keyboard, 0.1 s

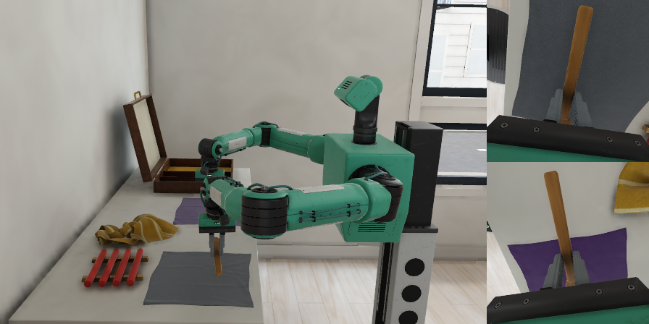R -122 580 1618, -1 100 -1, -100 -1 -1, 17. L -72 615 1240, 0 100 1, -99 0 -11, 17. Base. Camera 686, 0 25 97, 100 -2 0

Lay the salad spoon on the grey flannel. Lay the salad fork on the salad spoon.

R> d8 s20 x5 L> d1 f10 s9 e1 x4
